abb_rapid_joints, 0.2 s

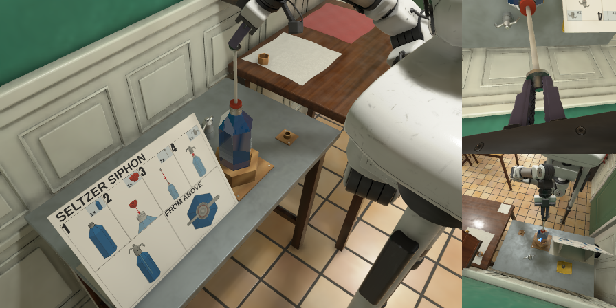R joints 71 107 -45 118 -70 91 -144, 639 7 1211, 50 22 -84, -40 92 0, 12. Torso joints 601. Base. Camera 72 531 1632, 52 -46 -72, -67 -74 -1
MoveAbsJ [71.1,107.5,-44.5,118.1,-69.9,91.3,-144.3], vmax, fine, tool0;
g_MoveTo 12.2;
Set_torso [600.7];
Set_base [0.0,0.0,0.0];

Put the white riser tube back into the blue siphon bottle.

MoveAbsJ [72.6,103.1,-48.2,124.6,-73.7,88.3,-142.6], vmax, fine, tool0;
g_MoveTo 0.0;
Set_base [0.0,-0.2,0.0];
